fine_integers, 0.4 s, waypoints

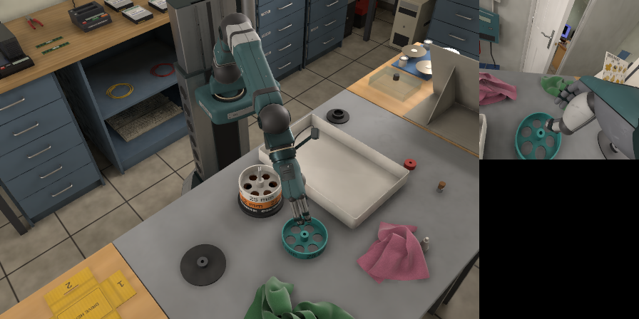R 770 -159 129, 28 19 -94, 81 -56 13, 35, tips 15 22 124, 21 72 125, 4 72 125. Base. Camera 1242 -552 930, -63 31 -71, 49 87 -7
77012,-15940,12854,-26984,-14494,-5320,3545,1543,2153,12440,2095,7197,12520,386,7199,12529,0,0,0

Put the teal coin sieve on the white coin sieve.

76980,-15774,2349,-26999,-14489,-5320,3549,1539,2164,12441,2089,7249,12514,389,7206,12527,2,0,0
